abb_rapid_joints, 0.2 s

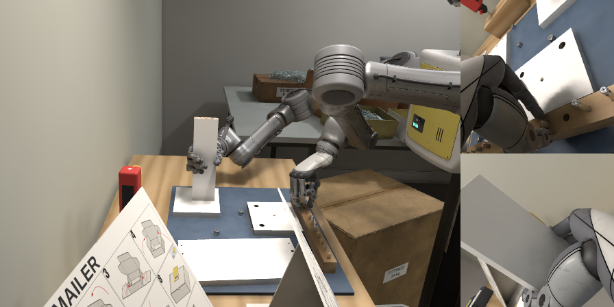R joints 49 46 -70 81 23 25 130, 716 -63 155, -16 99 -4, 99 16 -1, 22, tips 15 28 131, 25 71 132, 7 60 133, -10 69 129. L joints 99 17 -111 129 63 -94 148, 444 -8 57, -7 24 -97, -96 -27 0, 7, tips 16 -34 134, 17 -67 135, 6 -48 80, -11 -44 71. Torso joints 682. Base. Camera 805 1023 590, -13 -93 -35, -99 12 6
T_ROB_R: MoveAbsJ [48.6,46.0,-69.7,80.7,22.6,24.7,130.4], vmax, fine, tool0;
T_ROB_R: g_MoveTo 22.1;
T_ROB_R: Set_thumb [15.1,27.5,131.0];
T_ROB_R: Set_index [24.9,71.3,132.2];
T_ROB_R: Set_middle [6.8,60.3,133.0];
T_ROB_R: Set_ring [-10.2,68.7,128.8];
T_ROB_L: MoveAbsJ [98.6,17.0,-110.9,129.4,63.1,-94.5,148.1], vmax, fine, tool0;
T_ROB_L: g_MoveTo 6.6;
T_ROB_L: Set_thumb [15.9,-34.4,134.5];
T_ROB_L: Set_index [16.9,-66.9,135.0];
T_ROB_L: Set_middle [6.4,-47.6,80.2];
T_ROB_L: Set_ring [-10.6,-43.5,71.2];
Set_torso [682.1];
Set_base [0.0,0.0,0.0];

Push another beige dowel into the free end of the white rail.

T_ROB_R: MoveAbsJ [48.4,45.8,-69.6,80.5,22.7,24.8,130.2], vmax, fine, tool0;
T_ROB_R: g_MoveTo 7.2;
T_ROB_R: Set_thumb [8.1,65.7,115.9];
T_ROB_R: Set_index [24.1,57.7,129.5];
T_ROB_R: Set_middle [6.0,54.7,130.3];
T_ROB_R: Set_ring [-10.2,63.9,127.7];
T_ROB_L: MoveAbsJ [98.7,17.0,-110.9,129.4,63.1,-94.4,148.0], vmax, fine, tool0;
T_ROB_L: g_MoveTo 0.0;
T_ROB_L: Set_thumb [16.8,-40.0,134.4];
T_ROB_L: Set_index [17.0,-63.9,136.1];
T_ROB_L: Set_middle [6.3,-47.3,80.1];
T_ROB_L: Set_ring [-10.6,-43.1,72.0];
Set_base [0.0,-0.1,0.0];
